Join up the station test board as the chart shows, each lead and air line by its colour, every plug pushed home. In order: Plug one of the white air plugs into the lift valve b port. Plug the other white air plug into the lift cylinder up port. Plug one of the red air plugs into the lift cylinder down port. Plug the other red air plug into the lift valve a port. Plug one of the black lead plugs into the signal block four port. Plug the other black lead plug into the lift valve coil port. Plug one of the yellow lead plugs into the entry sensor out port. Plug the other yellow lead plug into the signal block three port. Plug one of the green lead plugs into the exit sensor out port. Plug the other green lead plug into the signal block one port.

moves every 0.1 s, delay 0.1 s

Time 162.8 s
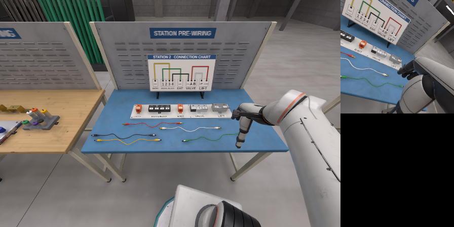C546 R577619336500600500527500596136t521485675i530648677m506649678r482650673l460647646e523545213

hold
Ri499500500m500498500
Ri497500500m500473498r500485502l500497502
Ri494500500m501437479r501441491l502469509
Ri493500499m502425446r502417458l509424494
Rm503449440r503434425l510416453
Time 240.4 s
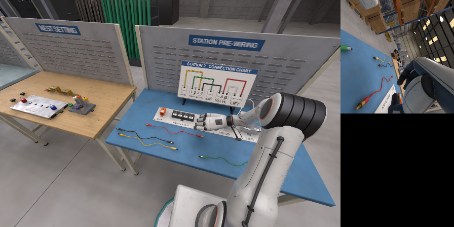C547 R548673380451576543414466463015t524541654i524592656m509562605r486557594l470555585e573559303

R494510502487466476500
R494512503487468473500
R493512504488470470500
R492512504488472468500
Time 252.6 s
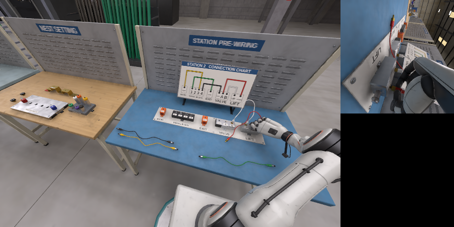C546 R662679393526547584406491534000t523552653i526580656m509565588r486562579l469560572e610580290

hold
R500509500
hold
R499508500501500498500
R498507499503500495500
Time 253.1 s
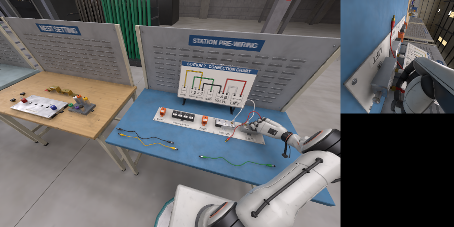C546 R662679393526548584406491534000t522553653i526580656m509565588r486562579l469560572e610581290

R498507499503501495500
R499508499
R500509500
R501509500
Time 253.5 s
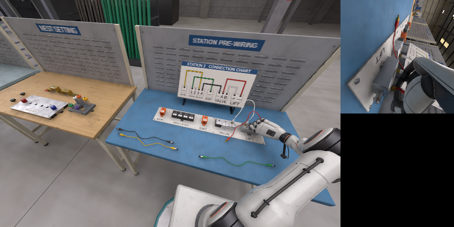C546 R661680392529544585406495535000t523553653i526580656m509565588r486562579l469560572e610580290

R500509500
hold
R500509500
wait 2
R500505500
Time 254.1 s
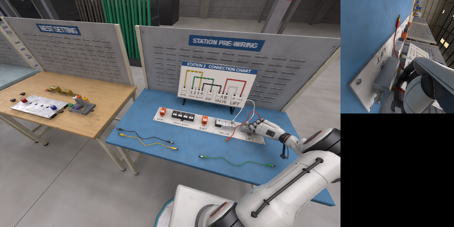C546 R662680393529543585406495535000t522553653i526580656m509565588r486562579l469560572e610580290

R499499501
R499497501
R499497501501499500500
hold
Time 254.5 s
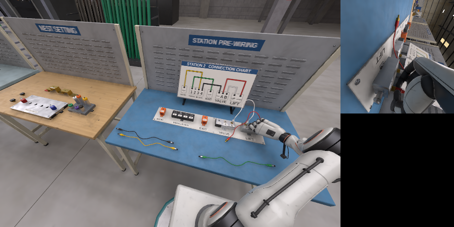C546 R661680392529544585406495534000t523552653i526580656m509565588r486562579l469560572e609579289

hold
Rt503514493i503486492
Rt501504498i501496498
R499499500t500499500i499500500
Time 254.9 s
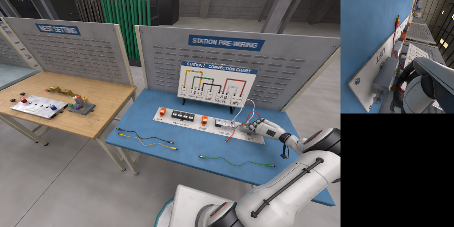C546 R661680392528543586406495534000t524552653i527580656m509565588r486562579l469560572e609580289

Rt500499500i499501500
Rt500498500i500502500
Rt500498500i500502500
Rt500494501i499507500m500499503r500499502l500499502
Rt501490501i499511500m500499508r500497505l500499504
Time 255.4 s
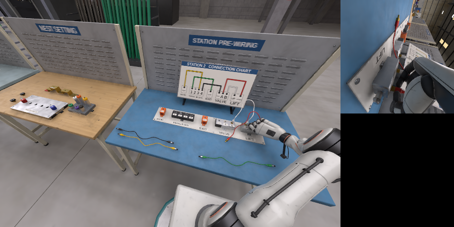C546 R661680393528543586406495534004t523549653i526583656m509564588r486562579l469560572e609580289

Rt501493501i499508500m500499508r500497509l501497508
Rt501497500m499500509r500499506l501498504
Rm499499508r500500505l502497505
Ri500499500m500499507l501498504
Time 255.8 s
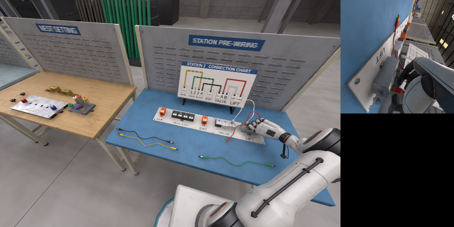C546 R661680393528543586406495534016t524541654i525592656m509563600r486559588l469557579e609580289

R499498498m500499504r500500503
R497495492r500500503l500500502
R494490484r500499502l500501502
R491482475r500499502
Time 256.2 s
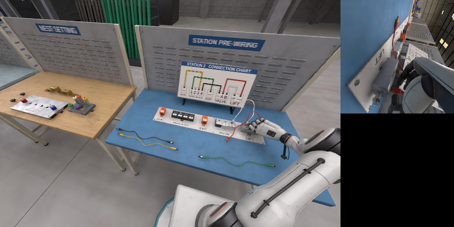C547 R660679390528543586406495534015t524541654i525592656m509562605r486558592l470555583e609579289

R488475466
R485465460499500501500
R481460460497499504500
R474469471491498512500
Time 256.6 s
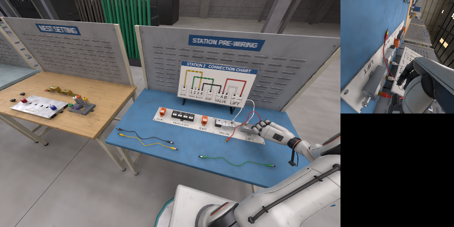C546 R655666375529544585406494535015t524541654i525592656m509562605r486558593l469556584e603566280

R467485485484498520500
R462499499478498525500
R460507507474499527500
R460511511470500526500
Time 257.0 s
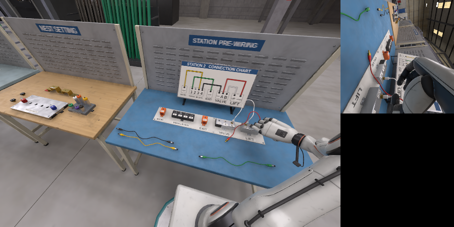C546 R640663370510570571411475537015t525541654i525592656m509562605r486558593l469556584e596557277

R460512512469501524500
R460512512468502521500
R461514512467503518500
R464518512465506516500
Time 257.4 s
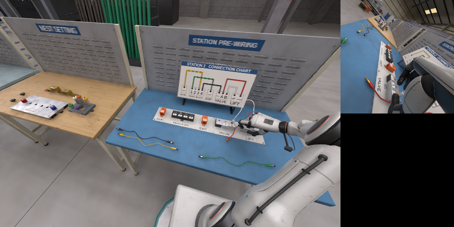C546 R621670373483593531422468554015t525541654i525592656m509562605r486558593l469556584e594561286

R471523511465509513500
R484530508466512510500
R495532505471512507500
R500526503479511504500
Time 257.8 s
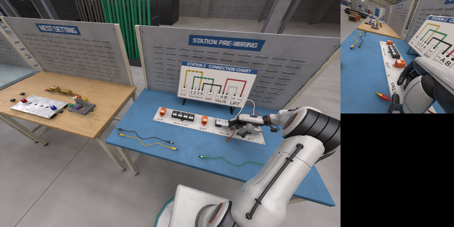C547 R611682375466593485436488576015t525541654i525592656m509562605r486558593l469556584e595571299

R501516502488507501500
R500505500495503500500
R499501499499501499500
hold
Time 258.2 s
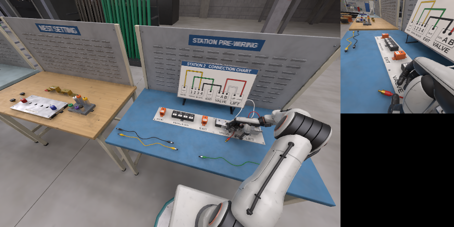C547 R611688375461588472443500582015t525541654i525592656m509562605r486558593l469556584e597580305

hold
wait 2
R500499499
R501499499
hold
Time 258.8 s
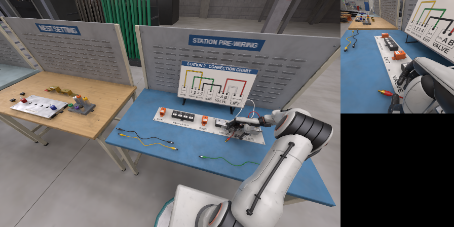C547 R611688375462588473443500582015t525541654i525592656m509562605r486558593l469556584e597579305

hold
R498500499
R494503496500499500500
R489508493500498500500
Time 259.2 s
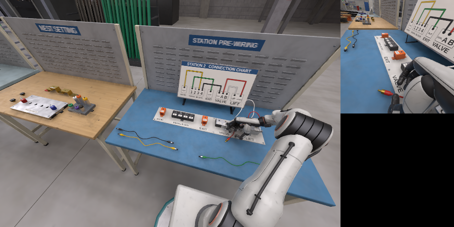C547 R611688375462588473443500582015t525541654i525592656m509562605r486558593l469556584e597579305

R484515490500497500500
R482519488501496500500
R485523489499497501500
R492522495l500500501
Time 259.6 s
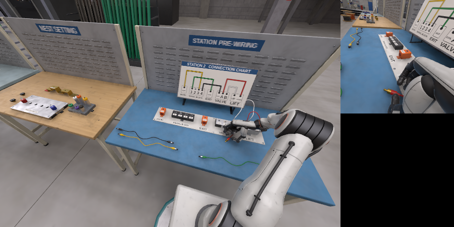C546 R605694371464590474439499579015t525541654i525592656m509562605r486557593l470556584e596577305

R499510501l500500502
hold
hold
hold
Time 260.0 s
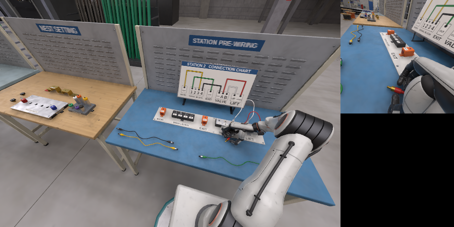C546 R605697370465591476439498579015t525541654i525592656m509562605r486557594l471555584e596577305

R500502502t500503500i500498500
R500501502t500505500i500496500l499501501
Ri500495500
Ri501495500
Rt500502500i501495500
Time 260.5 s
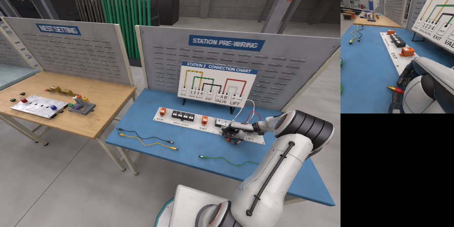C546 R604697370465590475439498579009t525545654i525589656m509562605r486557594l470555584e596577305

Rt500502500i501495500
Rt500503500i500495500
Rt500503500i500495500
Rt500504500i500495500l500500501
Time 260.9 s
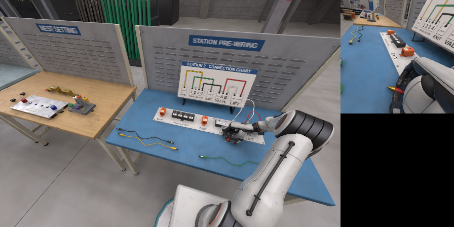C546 R604697370465590475439498579003t525548654i526583657m509562605r486557594l470555584e596577305

Rt500504500i501495500
Rt500499500i500499499
R500500503t501507496i502492495m500500498r500500498l500501499
R500494503t502516491i503485490m500500495r500500496l500501497
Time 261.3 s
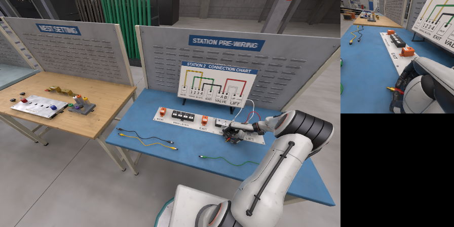C546 R604697370465590475439498579000t525550655i526580657m509562605r486557594l471555584e596577305

R500485503t503522488i504480487r500500496l500500496
R501469502m500500495r500500496l500501496
R500459500500499502500t503521490i504480489m500500496r499500496l501501497
R500459500508501503500t502517492i503484491m500500496r499500496l501501497
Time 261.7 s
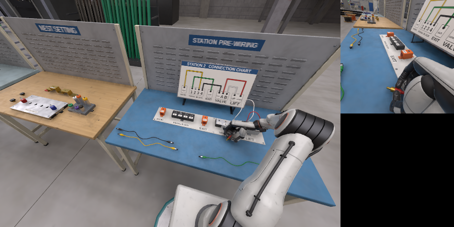C547 R604691370463589473439499579000t524550654i526579656m509562599r486557589l470556579e594575304

R500466501517503504500t503520490i504482489m500500496r500501496l500501497
R500478502526507503500t503522488i504480487m500500496r500501496l500501497
R499488505532510502500t503523488i504479487m500500496r500501496l500501497
R498493505533512498500m500501496r500501496l500501497
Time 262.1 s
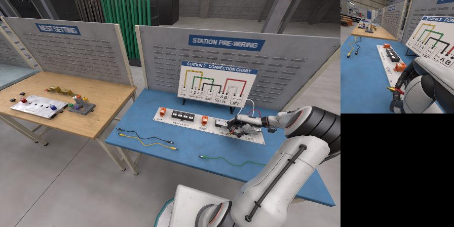C547 R604676373460592496443479579000t524550655i526579657m509562594r486558584l470558575e592565296

R497494506530514493500r500501497
R496494507526514487500m500502498r499502498l500501499
R495495509523514483500
R494494510518513480500
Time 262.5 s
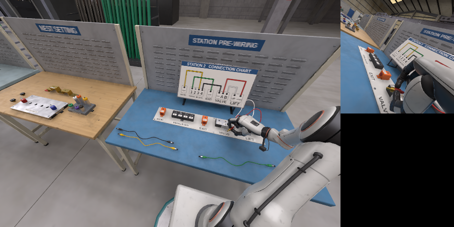C546 R604673379474586543452450572000t525551655i528579657m509563590r486559580l469559572e588557287

R493494510515512476500
R493494511512510474500
R493495512509508471500t503520489i502480488r500502499
R493495512505507470500t504522487i503479486
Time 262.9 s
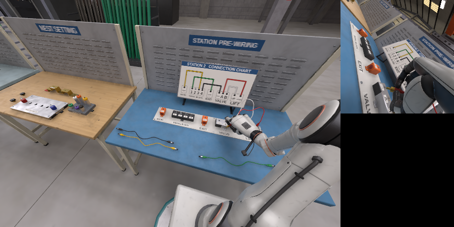C546 R604670385512576564447450569000t525551655i528579657m509564589r486560580l469559572e578549284

R493495512503506469500
R494495513501504469500
R495496515499503470500
R499501518497503475500
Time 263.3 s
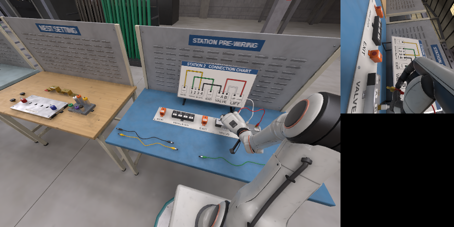C546 R604668391548559565436474572000t525551655i526579657m509564589r486561579l469559572e568545285

R504507522497502481500
R509514525498500490500
R512518527499500496500
R511516521500500499500
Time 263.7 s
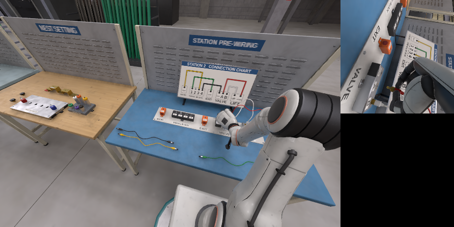C546 R606670400565545561433496574000t525551655i526579657m509564589r486561579l469559572e565548292

R507511515
R504504507501499500500
R501501502
Rt503521489i504480488
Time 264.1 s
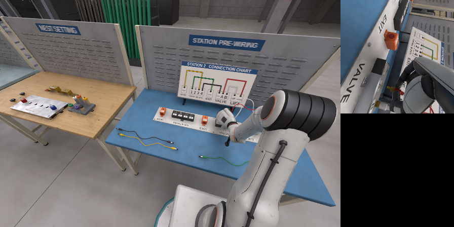C547 R610675407566545560434497575000t525551655i526579657m509564589r486561579l469559572e568554299

Rt502517491i503484491m500500498r500501499l500501499
R500499499t502512493i502488493m500501498r499501498l500501498
R499503496t502510494i502490494l500500499
R499506494m500500501r499500500
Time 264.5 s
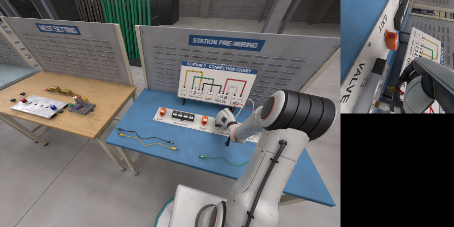C547 R610675407566545561433496574000t525551655i526579657m509564587r486562578l468560571e569554299

R499506495t502511495r500500501l501499501
R500504498
R500503499
R500503499
